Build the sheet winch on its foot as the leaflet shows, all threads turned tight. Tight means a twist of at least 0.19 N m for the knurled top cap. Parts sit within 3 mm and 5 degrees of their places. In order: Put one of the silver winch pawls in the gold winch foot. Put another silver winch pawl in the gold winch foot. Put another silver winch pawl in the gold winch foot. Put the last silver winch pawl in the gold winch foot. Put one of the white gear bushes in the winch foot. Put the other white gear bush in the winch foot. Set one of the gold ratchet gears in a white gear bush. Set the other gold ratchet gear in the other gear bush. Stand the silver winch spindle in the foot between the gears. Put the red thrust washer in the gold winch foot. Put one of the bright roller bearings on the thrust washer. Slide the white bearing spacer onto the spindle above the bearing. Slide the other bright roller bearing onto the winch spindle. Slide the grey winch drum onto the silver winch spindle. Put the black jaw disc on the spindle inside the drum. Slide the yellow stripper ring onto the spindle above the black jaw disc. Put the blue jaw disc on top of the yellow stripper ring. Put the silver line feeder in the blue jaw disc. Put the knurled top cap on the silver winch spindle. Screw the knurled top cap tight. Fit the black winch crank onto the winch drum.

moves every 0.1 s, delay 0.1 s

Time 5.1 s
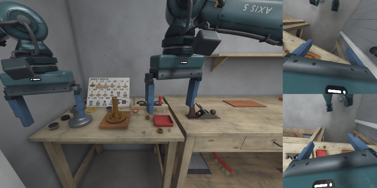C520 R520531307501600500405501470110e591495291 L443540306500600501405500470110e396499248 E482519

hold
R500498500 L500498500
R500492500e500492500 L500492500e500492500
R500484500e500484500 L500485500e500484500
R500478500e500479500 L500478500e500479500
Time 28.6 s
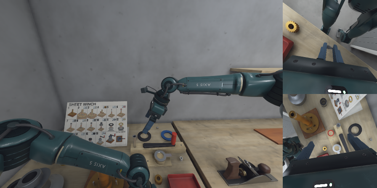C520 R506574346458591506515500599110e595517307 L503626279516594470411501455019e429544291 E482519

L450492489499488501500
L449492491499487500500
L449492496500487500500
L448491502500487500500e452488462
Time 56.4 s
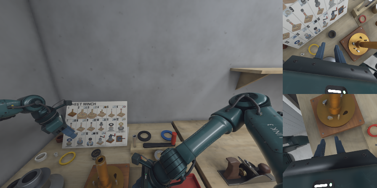C520 R496618300445584499499500600031e591536316 L416589344530591529569500428030e384524256 E482519

R525502494500482502500e524490483
R525502494500482502500e522492483
R525502495501482502500e525501481
R525503494500481501500e528513480
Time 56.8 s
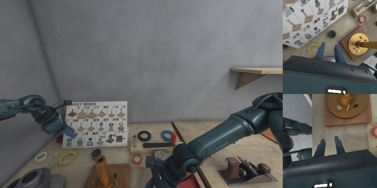C520 R506619298445582486476500597031e599534311 L416589344530591529569500428030e384524256 E482519

R525502494500481501500e525517480
R525502493499481501500e524519480
R526502493499481501500e521519480
R526502494500481501500e517516482
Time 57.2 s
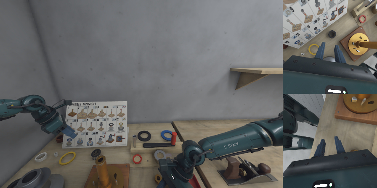C520 R518620295450581469448500585031e613542299 L416589344530591529569500428030e384524256 E482519

R527503494500481502500e514514483
R527503494499481501500e512513486
R528502494499481501500
R528502495499482501500
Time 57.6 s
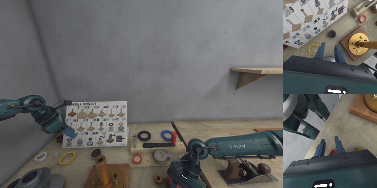C520 R529620292458580457428500570031e617547294 L416589344530591529569500428030e384524256 E482519

R529503495499482501500
R530503495499482500500e506507491 Le500500501
R531503494499482500500
R532505494499482500500
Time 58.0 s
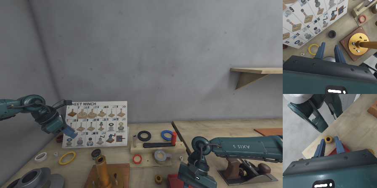C520 R542621290470578445412500548031e621550289 L416589344530591529569500428030e384524256 E482519

R531507495499483500500
R529509496499484500500
R520511497499488500500
R510511498499493500500
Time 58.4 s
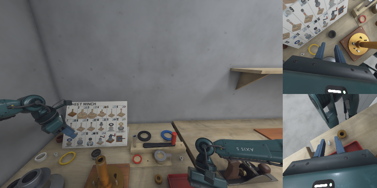C520 R555625288484577438403500525031e622551286 L416589344530591529569500428030e384524256 E482519

R503507499500496500500
R501503500
hold
hold
R499507500
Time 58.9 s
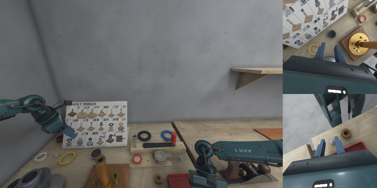C520 R557627288487577437402499520031e622551287 L416589344530591529569500428030e384524256 E482519

R499514500
R500515499500499499500
R500513500
R500508500
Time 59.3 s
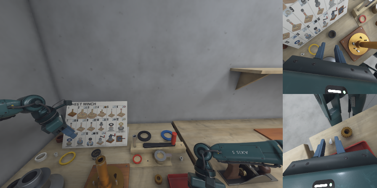C520 R556632287488577437402500519031e620552290 L416589344530591529569500428030e384524256 E482519

hold
hold
R500500500500500500469
hold
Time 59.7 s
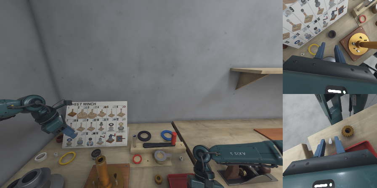C520 R556634287488577437402500519030e620553290 L416589344530591529569500428030e384524256 E482519

hold
hold
hold
hold
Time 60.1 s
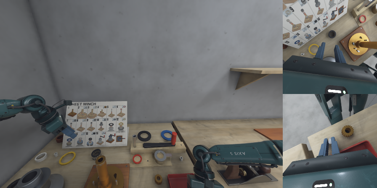C520 R556634287488577437402500519011e620553290 L416589344530591529569500428030e384524256 E482519

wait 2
R499491500
R498482501500499500500
R492478505500497500500
R485478509500494500500
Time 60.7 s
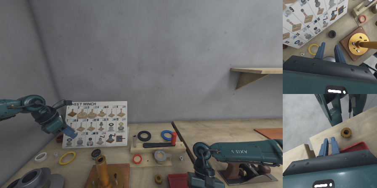C520 R555628288489577437402500518011e620552290 L416589344530591529569500428030e384524256 E482519

R474479514499492500500
R465482518499491500500
R459486519500490500500
R456490518500489500500
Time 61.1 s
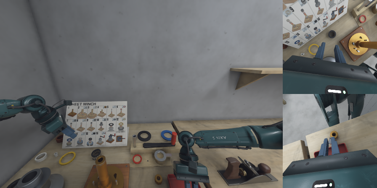C520 R541620295498576436400500504011e608550305 L416589344530591529569500428030e384524256 E482519

R454493517500488500500
R453496517501488501500
R453498518501488501500
R454499520500487500500e441499525
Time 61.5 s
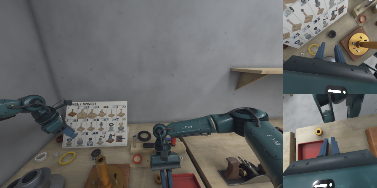C520 R523618302508577436401500488011e591550318 L416589344530591529569500428030e384524256 E482519

R454500522500487500500
R455501523501488500500
R457502525501488500500
R458503526501487500500
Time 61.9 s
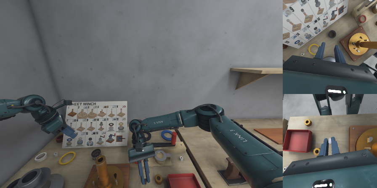C520 R502618311520576439405500469011e564551327 L416589344530591529569500428030e384524256 E482519

R457503525501488500500
R456501523501489500500
R460497515501490501500
R465494506501491501500
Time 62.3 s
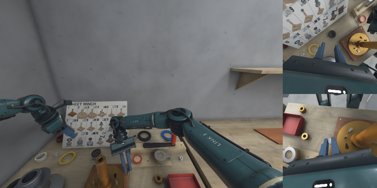C520 R481618321531576444413500451011e531555324 L416589344530591529569500428030e384524256 E482519

R471495500501493500500
R476498496500495500500
R485506497500497500500
R493511499500498500500
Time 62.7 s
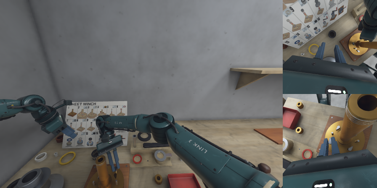C520 R471616321535577446417500445011e519556319 L416589344530591529569500428030e384524256 E482519

R498508500
hold
hold
hold
R501505500
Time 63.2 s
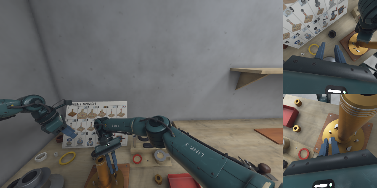C520 R470619320536577447417500444011e516558317 L416589344530591529569500428030e384524256 E482519

R502510499500500499500
R502510499
R501507500
R500504500
